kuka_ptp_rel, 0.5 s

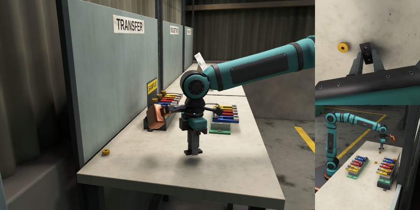R joints 6 1 103 0 76 -15, 660 -66 35, 0 0 -100, -15 99 0, 24. Base. Camera 869 700 406, -11 -96 -26, -99 12 -2

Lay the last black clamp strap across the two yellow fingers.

PTP_REL {A1 12.94, A2 -3.50, A3 0.50, A4 -0.06, A5 3.06, A6 -29.08}
GRIP(0.0)
